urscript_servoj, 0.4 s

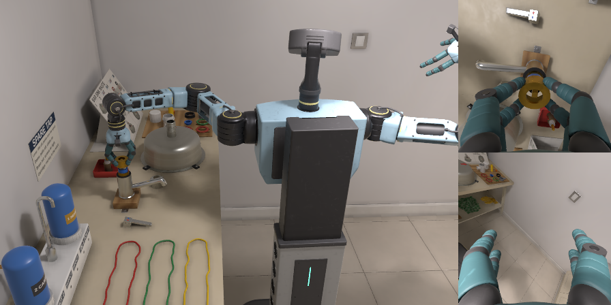R joints 92 121 -36 97 -48 95 -141, 265 -500 1353, 79 29 -53, 55 -72 42, 112, tips 19 -66 131, 19 66 131, -19 66 131, -19 -66 131. L joints 91 17 85 98 -91 -94 163, 220 631 1007, 0 0 -100, -14 99 0, 25, tips 19 20 130, 19 -21 131, -19 -21 131, -19 21 130. Torso joints 710. Base. Camera -1166 326 1808, 87 -6 -49, -7 -100 0
servoj([1.6090, 2.1142, -0.6205, 1.6896, -0.8408, 1.6530, -2.4645]) # right
rq_move(0) # right
set_thumb([0.019, -0.066, 0.131]) # right
set_index([0.019, 0.066, 0.131]) # right
set_middle([-0.019, 0.066, 0.131]) # right
set_ring([-0.019, -0.066, 0.131]) # right
servoj([1.5844, 0.3020, 1.4886, 1.7085, -1.5939, -1.6427, 2.8388]) # left
rq_move(198) # left
set_thumb([0.019, 0.020, 0.130]) # left
set_index([0.019, -0.021, 0.131]) # left
set_middle([-0.019, -0.021, 0.131]) # left
set_ring([-0.019, 0.021, 0.130]) # left
set_torso([0.710])
set_base([0.000, 0.000, 0.0000])

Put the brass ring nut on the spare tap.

servoj([1.5684, 0.2997, 1.5142, 1.7116, -1.5761, -1.6239, 2.8389]) # left
rq_move(232) # left
set_thumb([0.018, 0.002, 0.122]) # left
set_index([0.019, 0.009, 0.116]) # left
set_middle([-0.019, 0.009, 0.116]) # left
set_ring([-0.019, -0.008, 0.116]) # left
